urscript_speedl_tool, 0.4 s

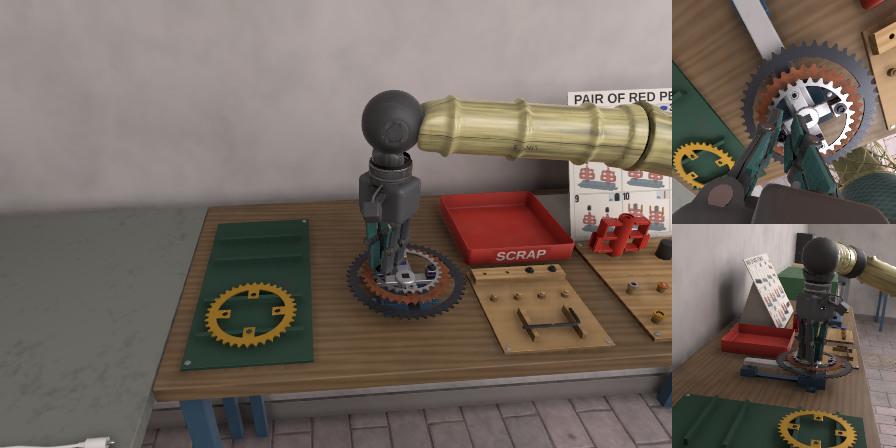R 74 462 613, 0 100 1, 74 0 -67, 15. Camera 558, -1 55 84, 100 2 0

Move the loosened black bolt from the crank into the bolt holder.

speedl(in_tool([-0.004, 0.016, 0.002, 0.01, -0.01, 1.23]), a=5)
rq_move(221)
